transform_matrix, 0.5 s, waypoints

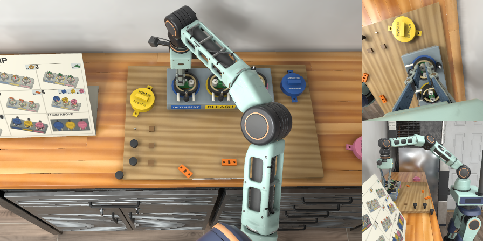R 610 171 121, 0 0 -100, 100 0 0, 18. Base. Camera -56 188 1239, 42 -1 -91, -1 -100 1
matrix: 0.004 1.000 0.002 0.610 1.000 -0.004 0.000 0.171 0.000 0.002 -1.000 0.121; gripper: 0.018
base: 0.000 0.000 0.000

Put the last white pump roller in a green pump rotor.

matrix: 0.003 1.000 0.001 0.611 1.000 -0.003 0.001 0.172 0.001 0.001 -1.000 0.106; gripper: 0.010
